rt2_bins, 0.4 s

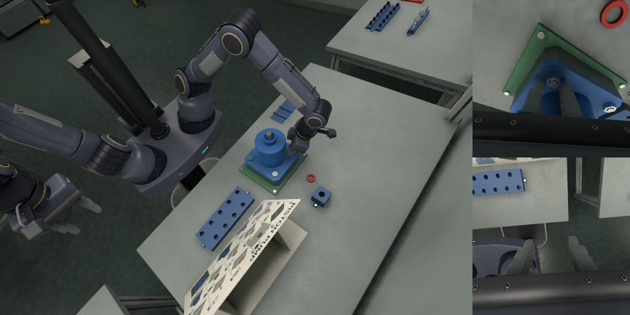R 302 -320 1202, 0 0 -100, 0 -100 0, 50. L 462 259 878, -30 -16 -94, 47 -88 0, 24. Base. Camera 733 -143 1649, -46 27 -84, 74 65 -19

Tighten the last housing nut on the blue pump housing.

0 128 128 128 128 128 128 139 147 133 128 128 128 128 199 128 128 128
